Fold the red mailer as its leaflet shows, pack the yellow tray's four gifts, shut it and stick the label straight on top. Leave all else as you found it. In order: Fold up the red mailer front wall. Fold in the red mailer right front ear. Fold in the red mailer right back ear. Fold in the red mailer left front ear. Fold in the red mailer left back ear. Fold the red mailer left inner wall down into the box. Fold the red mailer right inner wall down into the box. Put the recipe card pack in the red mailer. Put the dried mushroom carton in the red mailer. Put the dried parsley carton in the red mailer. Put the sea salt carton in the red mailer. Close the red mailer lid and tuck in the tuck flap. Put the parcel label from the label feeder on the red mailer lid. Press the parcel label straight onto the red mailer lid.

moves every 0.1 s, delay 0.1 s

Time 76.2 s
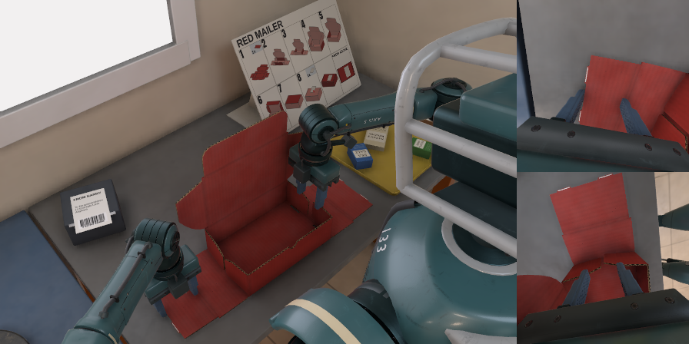C544 R529691426500600501563501422049e599641449 L458709369504600503577495563064e442643295

L504492505
L505491506
L507489507
L509488508
L511487510502500498491
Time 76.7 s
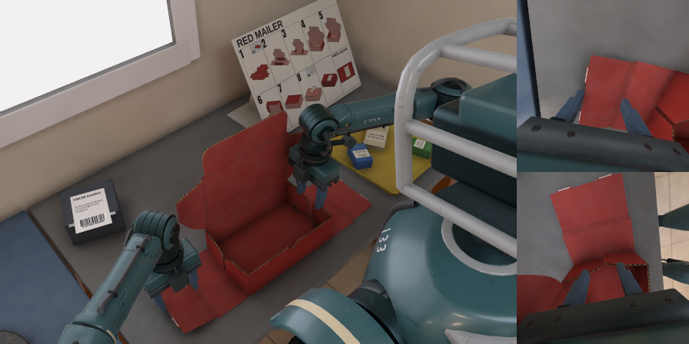C544 R529691426500600501563501422049e599641449 L459703370503600503577496563065e442642296

L512486511503501496500
L514486512504501494480
L515490513505501493500
L517495514507501491480
L515502512507501491500
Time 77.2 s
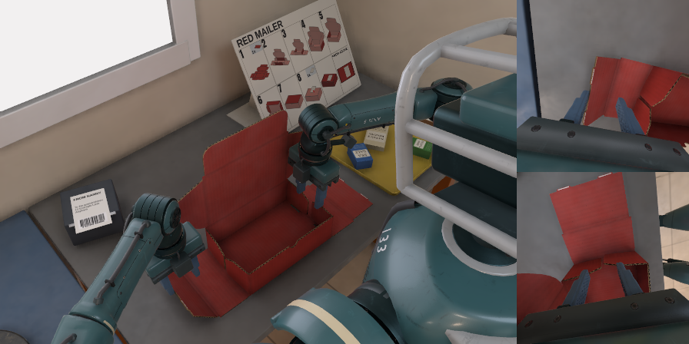C544 R528691426499600501563501422049e599641449 L463693374510599509576487563036e442640297

L512508510506501492480
L505513504501501496500
L499516499497501501484
L499521499
L502524502499501500487
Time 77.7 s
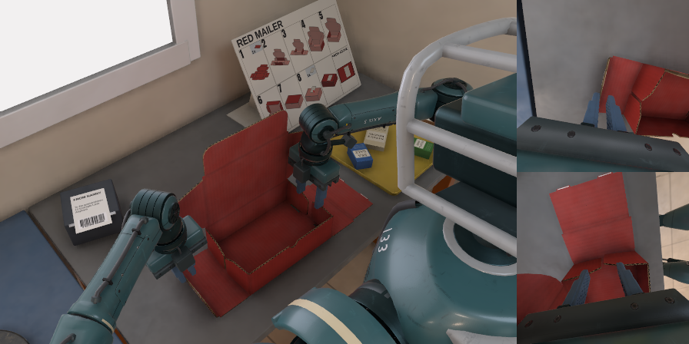C544 R528691426499600501563502422049e599641449 L463692374509599510576487563007e442639297

L503524502
L503525503
hold
hold
hold
R500516500 L503521504498500500500
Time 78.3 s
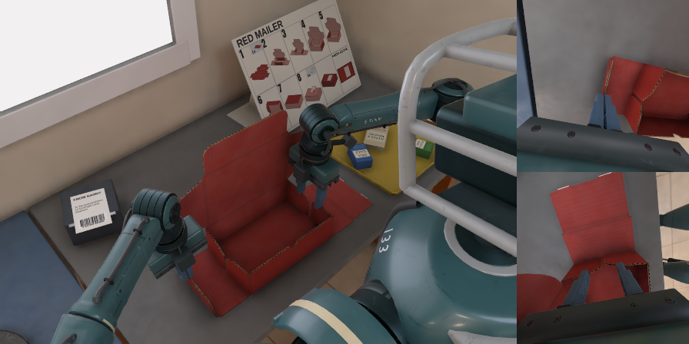C544 R528691426499600501563502422049e599641449 L464692374510599510577486563001e442639297

R500514500499500499509 L505516506497500501500
R500513500 L506510507496500503500e499498513
L506503506496500504500
L507495507496500505500
L510487509496500505500
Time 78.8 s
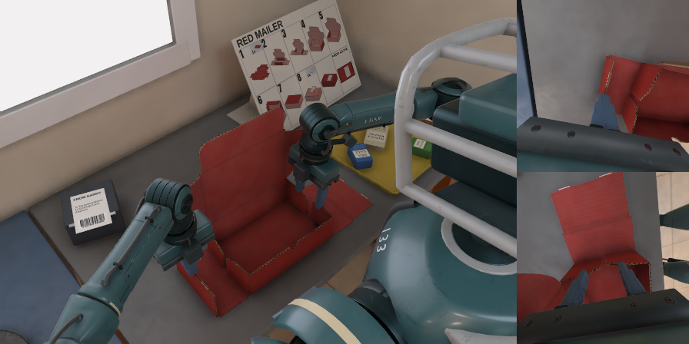C544 R528690426499600501563502422055e600641449 L468690378503600503577496563000e442638305

L513483512496500506500
L515483514495500506500
L517486516495500506500
L519489517495500506500
L519493517495500506500
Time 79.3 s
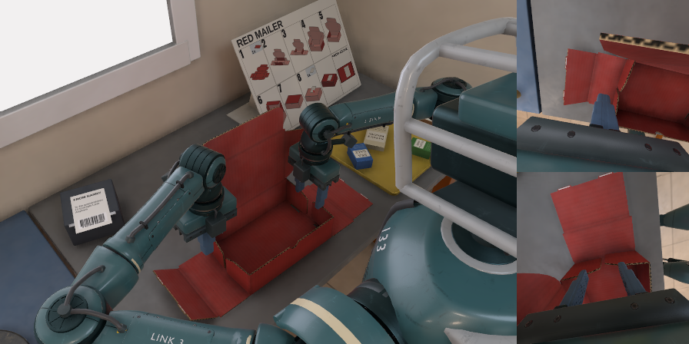C544 R528690426499600501563502422055e600641449 L476682384493600495577509563000e444633322

Re500507499 L517496515496500505517e511488531
L508497508499500501500e504489511
L496495498503500497500
L483491487508501494500
L474488480512501493500
